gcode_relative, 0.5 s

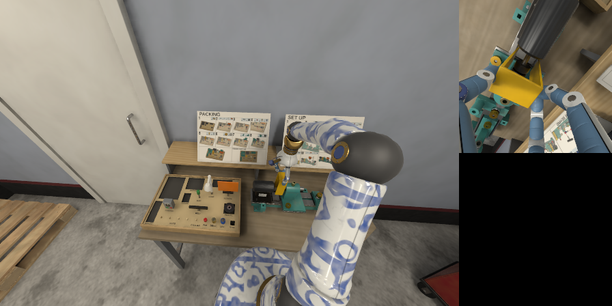R 537 -67 231, 2 1 -100, 100 0 2, 34, tips 0 -59 146, 3 6 145, -6 6 144. Base. Head 4 42. Camera 24 157 812, 74 5 -67, 7 -100 0

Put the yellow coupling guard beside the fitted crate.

G91 G1 X-0.5 Y-0.1 Z54.8 A0.0 B0.0 C0.0 S36.9
